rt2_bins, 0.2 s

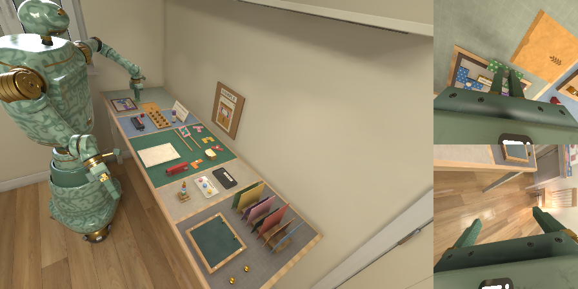R 436 -502 145, 56 -49 -67, 31 -63 72, 110. L 290 505 58, 0 1 -100, 72 -70 -1, 13. Base. Camera 671 -994 777, 17 79 -59, 98 -9 15

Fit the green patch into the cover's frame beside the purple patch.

0 128 128 128 128 128 128 0 111 110 121 128 127 127 254 128 128 128
